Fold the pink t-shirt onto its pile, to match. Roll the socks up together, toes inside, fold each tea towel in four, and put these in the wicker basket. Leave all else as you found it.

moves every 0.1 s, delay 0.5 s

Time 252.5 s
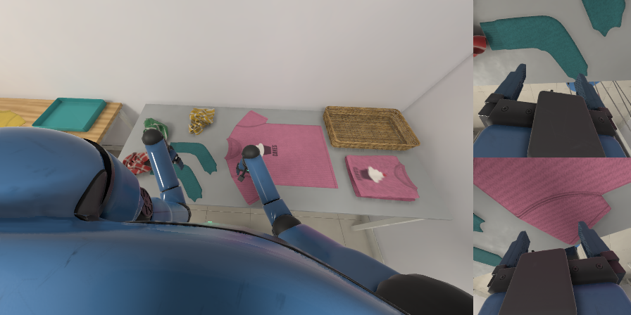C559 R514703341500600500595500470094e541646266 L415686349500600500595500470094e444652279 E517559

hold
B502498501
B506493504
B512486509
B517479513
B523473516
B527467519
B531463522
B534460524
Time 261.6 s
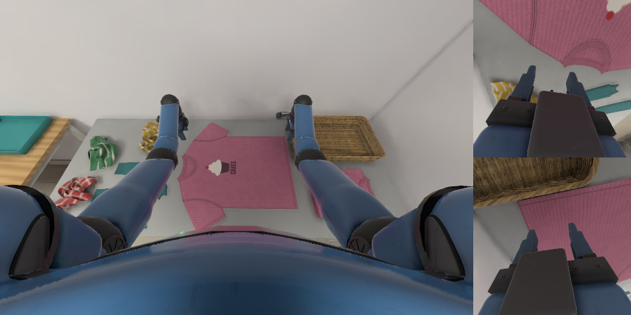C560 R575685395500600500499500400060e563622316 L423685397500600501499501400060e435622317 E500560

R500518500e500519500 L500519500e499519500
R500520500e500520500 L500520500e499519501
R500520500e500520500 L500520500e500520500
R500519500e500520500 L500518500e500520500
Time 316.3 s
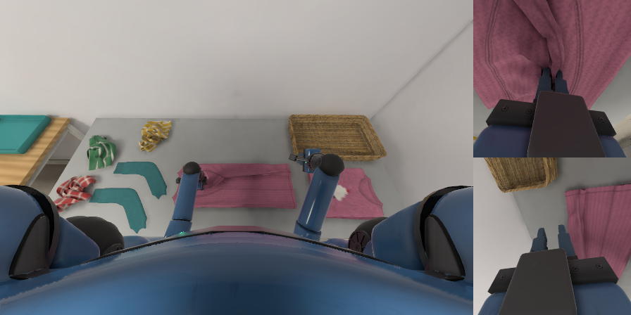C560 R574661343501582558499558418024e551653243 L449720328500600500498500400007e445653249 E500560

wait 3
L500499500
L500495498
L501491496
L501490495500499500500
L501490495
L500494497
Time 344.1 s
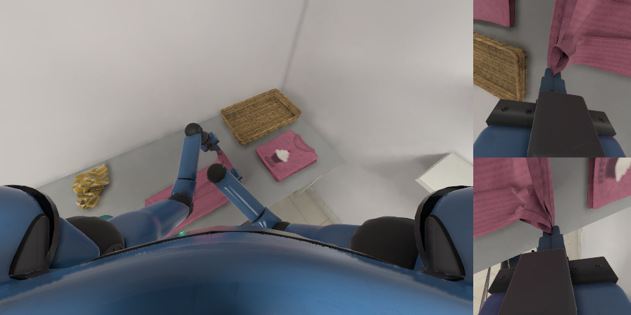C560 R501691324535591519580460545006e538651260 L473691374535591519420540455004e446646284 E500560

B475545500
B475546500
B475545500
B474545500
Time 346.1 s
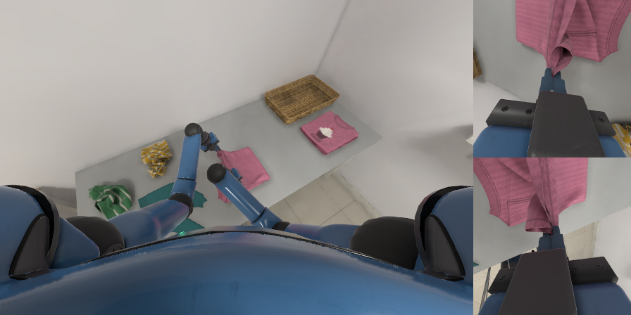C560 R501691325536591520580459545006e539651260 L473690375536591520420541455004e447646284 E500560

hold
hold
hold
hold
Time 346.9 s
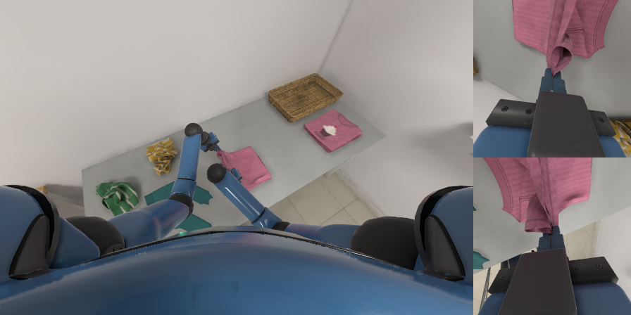C560 R501691324535591519580460545006e538651260 L473690374535591519420540455004e446646284 E500560

R506498503501500499500 L506498502501500499500
R511495506502500497500 L512495505502500497500
R518492509503500494500 L519492509503500494500
R525488513505500492500 L525489512505500492500
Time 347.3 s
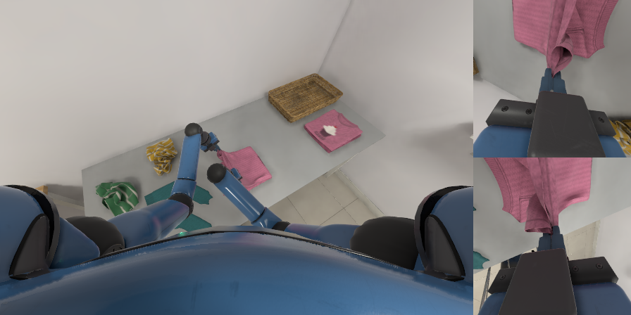C560 R501691325536591520580459545006e538651260 L473690375536591519420541455004e447646284 E500560

R531485517506500490500 L532485515506500490500
R535482519506500488500 L536481518507499488500
R536479520506500489500 L536478520507499489500
R536477520506499490500 L535477519506500490500
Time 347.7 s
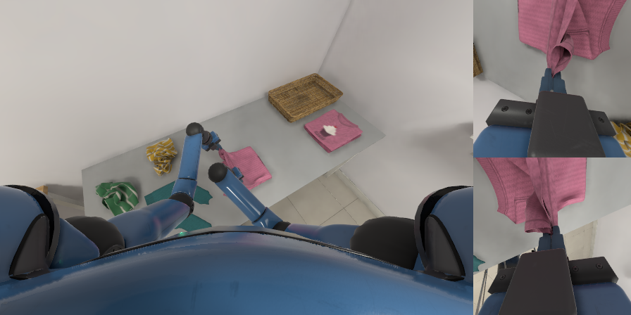C560 R507688328541588523577453543006e539652260 L479688378541588523423547457004e448646285 E500560

R534474519506500491500 L534475518505500491500
R532473518505500491500 L532474518505500491500
R532473518505500491500 L532473519505500491500
R533475519505500491500 L533475518505500492500
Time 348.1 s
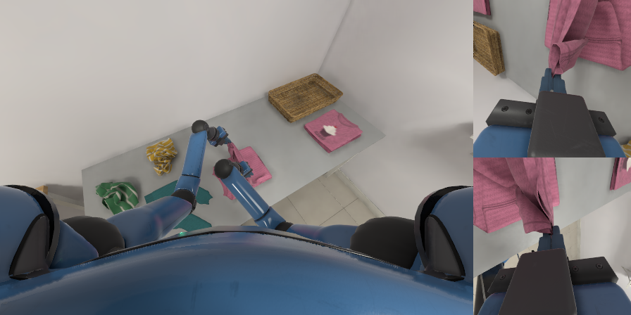C560 R522680336554579530568438538006e541652260 L494680385554578531432562462004e450644288 E500560

R534478520504500493500 L534478519504500493500
R536482520504500494500 L535481520504500494500
R537485521504500494500 L536484521503500494500
R536487520503500495500 L536487521503500495500
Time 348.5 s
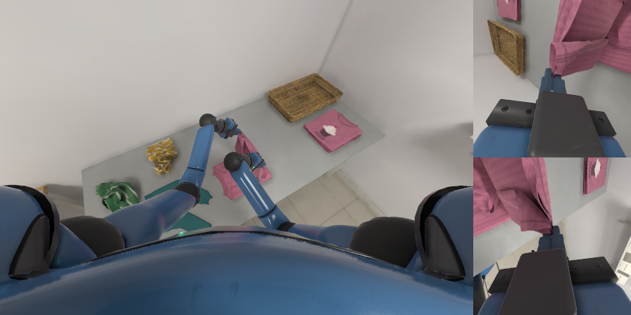C560 R535670343562570535561428534006e543652260 L507670393563569535440572466004e454640294 E500560

R531490518502500496500 L532489518503500496500
R526492515502500496500 L527492515502499497500
R519495511 L519495511501499498500
R513497507501500498500 L512496507501500498500
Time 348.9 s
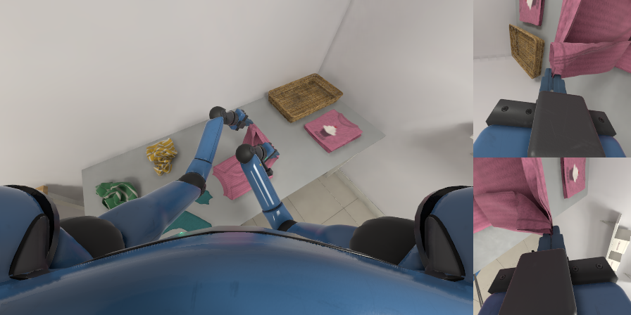C560 R551662352569561539554421530006e545652262 L523662401569561538447579470004e460634302 E500560

R506498503 L506498502
hold
hold
L499499500
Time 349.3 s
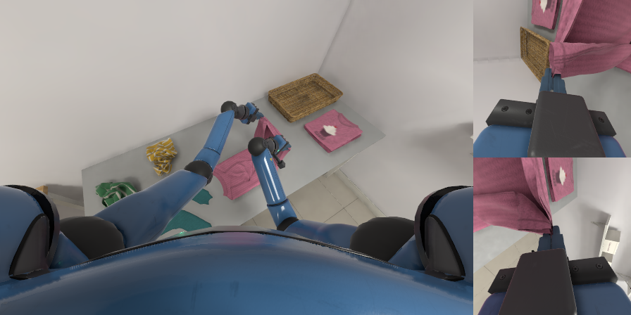C560 R563658359572557540550418528006e546652264 L535658409572557540451582472004e466626309 E500560

hold
hold
hold
hold
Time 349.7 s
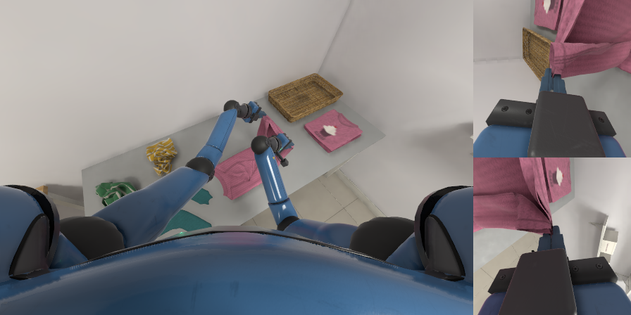C560 R564658360572556540549417528006e546651265 L537658409572556541452583472004e467625310 E500560

hold
hold
hold
hold
R498502498 L497503498500500501500
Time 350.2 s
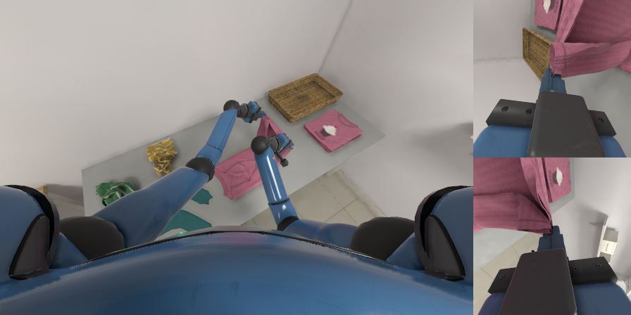C560 R564658360572556540549417528006e546651265 L536658409572556541451583472004e467625310 E500560

R494506496500500501500 L494506496
R489511493499500502500 L490510493499500502500
R485514490499500503500 L486514489499500503500
R482518488498500504500 L481518487498500503500
R479521486498499504500 L478521486498500503500
R478522486498499504500 L478522486498500504500
R478522486498500504500 L479522486498500504500
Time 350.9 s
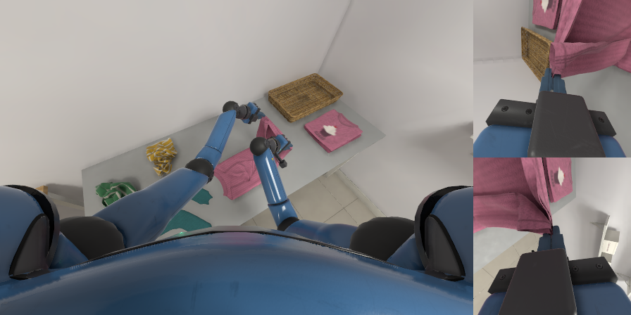C560 R561661358571557540550418528006e546652264 L534661407571558540450582472004e466627308 E500560

R478522487498500504500 L479522486498500504500
R478523487497500504500 L478523486498500504500
R478523487497500504500 L478522487498500504500
R477522487498500504500 L477522487498500504500
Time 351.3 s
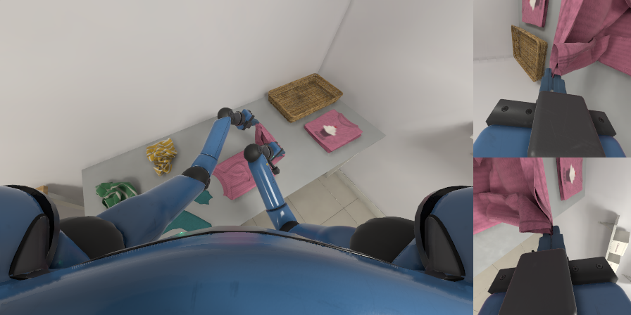C560 R553669353568562539554422531006e546652260 L525669402568563539445578469004e462633303 E500560

R477522487498500505500 L477523487498500504500
R478523487498500505500 L478524487497500504500
R478524486498500504500 L478523488497500504500
R478523487497500504500 L478523487498500504500
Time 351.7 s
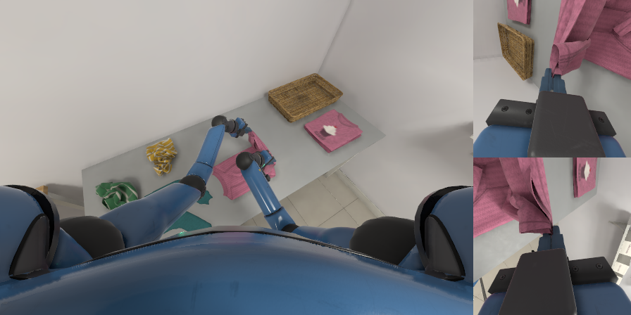C560 R543680347564567537559426533006e546653258 L515679396564568537441574467004e457638297 E500560

R478522487497500504500 L478522487498500504500
R478522487498500504500 L478522487498500504500
R478523487498500504500 L478522487498500504500
R478523488498500504500 L478523487498500504500
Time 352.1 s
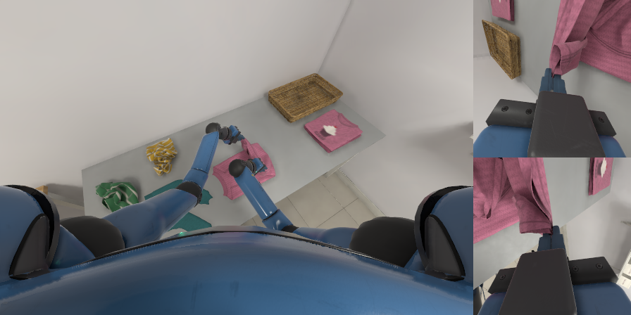C560 R533690341560572535563431535006e545653257 L505690390560573534437569464004e454641292 E500560

R478522488498500504500 L478523487498500503500
R478522487498500504500 L478523487498500503500
R478523487497500504500 L478523488498500504500
R477523487498500504500 L477523487497500504500
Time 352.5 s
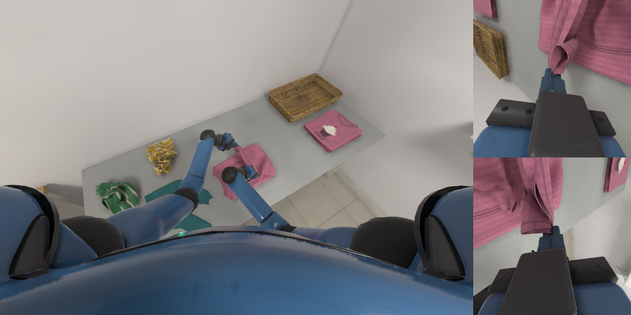C560 R523700336556577532567436537006e543652257 L496700385555577532433564463004e451644287 E500560

R477522487498500504500 L478522487498500504500
R478522487498500504500 L478522487498500504500
R478522488498500504500 L478522487498500503500
R478521487498500504500 L478522488498500503500
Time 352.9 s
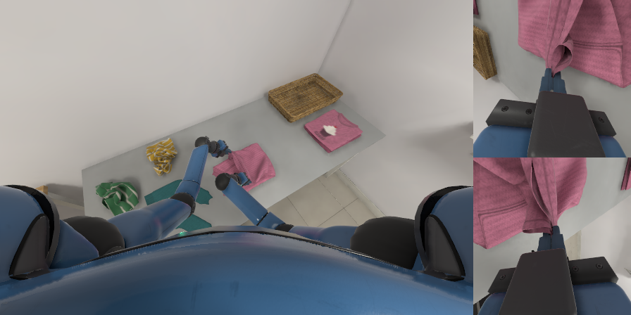C560 R512711330551581529570441539006e540652258 L485711378551581529429559461004e448646284 E500560

R481519488498500504500 L480520489498500503500
R484516491498499503500 L484516490499500503500
R488512493 L489511493499500503500
R492507495499500502500 L492508495
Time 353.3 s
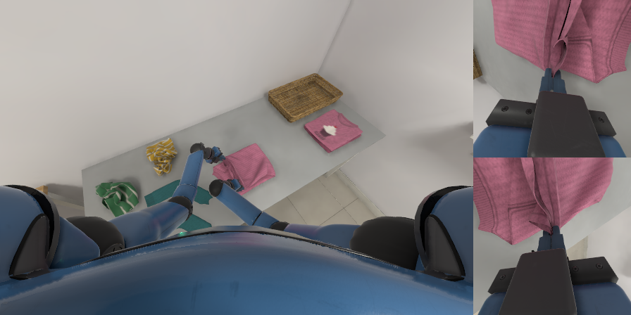C560 R502721324547584527573446541006e536651260 L475721373547584527427554459004e446647281 E500560

R496503498
R499501499 L499501499
hold
hold
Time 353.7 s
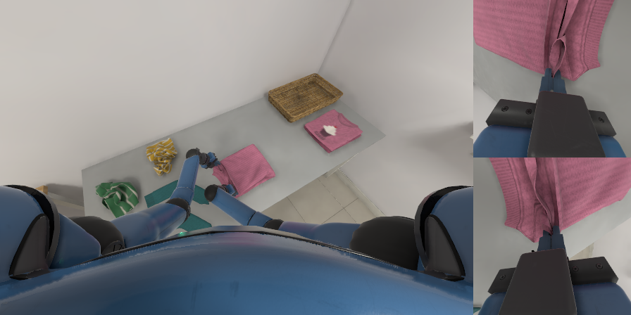C560 R496728321545586526575449542006e532650262 L469727369544586525425551458004e444648280 E500560

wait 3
R499500499499500501520 L499499499499500501522
R498499499498500501500 L497498499498499502500
R497497498498500502500 L496497498498499503500
R495496497498500504500 L496497497497500504500
R494496496497500505500 L495497496497500505500
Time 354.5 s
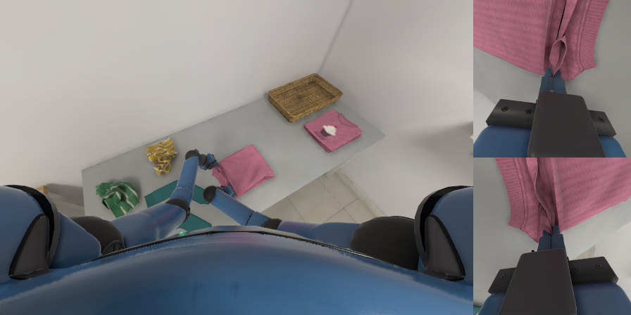C560 R495728320543587525576450542006e531650262 L468728369544586525425550458004e444648280 E500560

R494496497497500506500 L494496497497500506500
R494495497497500506500 L494495496496500506500
R494493497497500506500 L494492497496500506500
R496487497496500507500 L496487497496500507500
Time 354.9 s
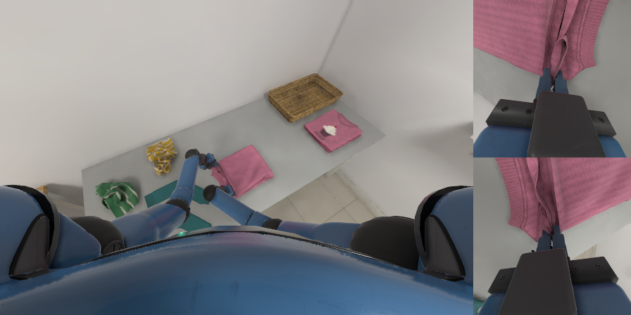C560 R494727319540589523577454544022e532650262 L466727368540589522423546456024e444648280 E500560

R498483498496500507500 L498483498496500507500
R499488499497500504500 L499488499498500505500
hold
hold
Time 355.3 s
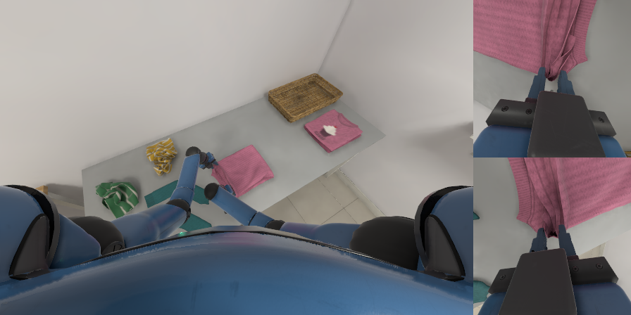C560 R491725318532593518581463546026e534651261 L463725367532593518419536454026e445648279 E500560

hold
hold
hold
R501496501499500502526 L501496502499500501526
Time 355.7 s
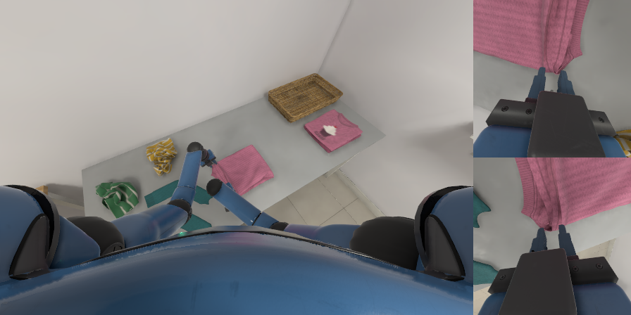C560 R490720317526596514583471547026e537651260 L463720366525596515417529453026e445648279 E500560

R503492503498500504500 L503492503497500503500
R506487506497500507500 L505487506496501506500
R507484507495500509500 L507483508495501509500
R511482509494500511500 L511481510494500511500
